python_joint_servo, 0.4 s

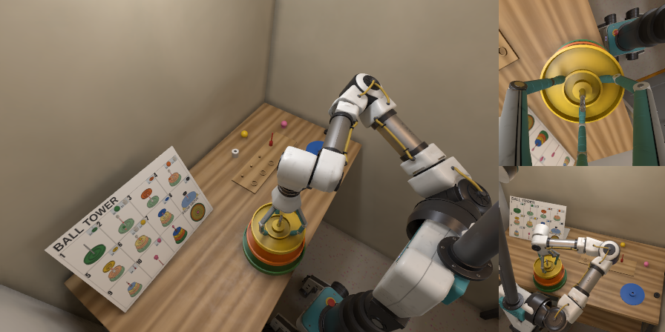R joints 114 13 -86 126 108 -87 -24, 377 106 140, 0 0 -100, -74 67 0, 77, tips 0 -44 199, 39 24 199, -39 24 199. Torso joints 245. Base. Camera 191 453 862, 45 -47 -76, -68 -73 5
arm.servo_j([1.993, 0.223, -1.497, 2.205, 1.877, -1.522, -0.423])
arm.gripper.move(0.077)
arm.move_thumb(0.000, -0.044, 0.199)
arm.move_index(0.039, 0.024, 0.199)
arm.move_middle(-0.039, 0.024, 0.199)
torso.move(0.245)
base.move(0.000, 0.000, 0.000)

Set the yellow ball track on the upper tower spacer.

arm.servo_j([1.971, 0.223, -1.521, 2.219, 1.840, -1.507, -0.414])
arm.gripper.move(0.063)
arm.move_thumb(0.000, -0.021, 0.195)
arm.move_index(0.009, 0.006, 0.192)
arm.move_middle(-0.010, 0.006, 0.192)
